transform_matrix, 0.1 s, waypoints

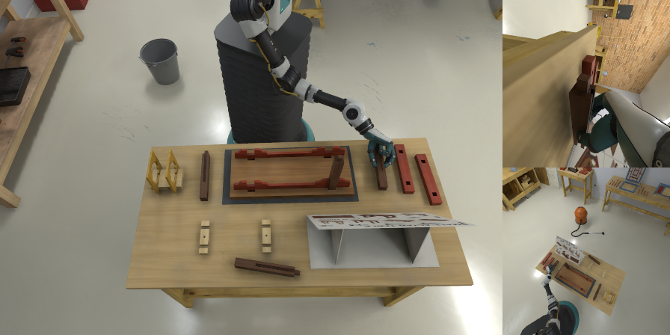R 653 -302 33, 40 -75 -53, 88 47 0, 22, tips 15 27 124, 24 64 125, 6 64 125, -10 41 57, -21 38 54. Base. Camera 634 -1102 1156, -31 42 -85, 86 51 -6
matrix: -0.252 0.880 0.403 0.653 0.468 0.475 -0.745 -0.302 -0.847 0.001 -0.531 0.033; gripper: 0.022; thumb: 0.015 0.027 0.124; index: 0.024 0.064 0.125; middle: 0.006 0.064 0.125; ring: -0.010 0.041 0.057; little: -0.021 0.038 0.054
base: 0.000 0.000 0.000

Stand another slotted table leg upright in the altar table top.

matrix: -0.282 0.893 0.349 0.640 0.562 0.449 -0.695 -0.313 -0.778 0.000 -0.629 0.086; gripper: 0.008; thumb: 0.019 0.055 0.114; index: 0.021 0.049 0.120; middle: 0.005 0.050 0.119; ring: -0.009 0.041 0.057; little: -0.020 0.039 0.054
